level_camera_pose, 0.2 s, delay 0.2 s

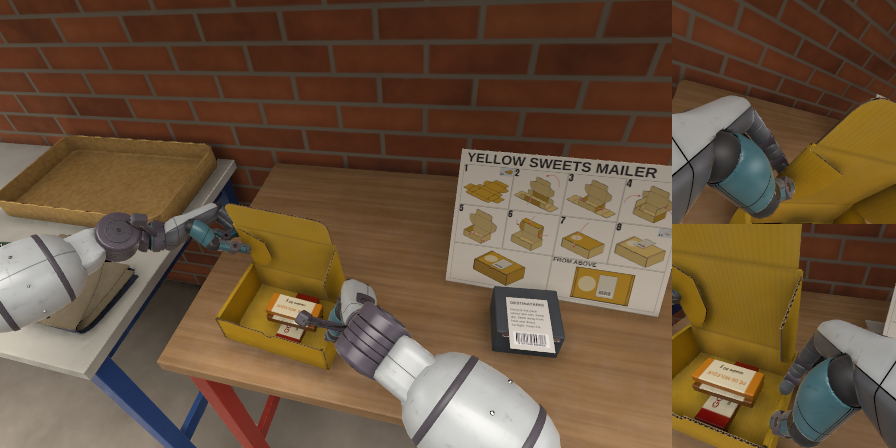R -96 736 479, -45 88 16, 33 -1 95, 11, tips 20 36 153, 23 80 154, 9 55 93. L -278 669 651, 81 53 -26, -31 0 -95, 0, tips 21 -48 151, 25 -66 152, 9 -56 78. Base. Camera 835, -9 69 71, 99 12 0
R476684370455588516533499595011t500500500i500500500m500500500 L430667413581553474469500405000t500500500i500500500m500500500 B500500500

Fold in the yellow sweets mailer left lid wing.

R476688370456588516533499594014t498500500i499505501m500499499 L430668413581553474469500405000t504481493i503518492
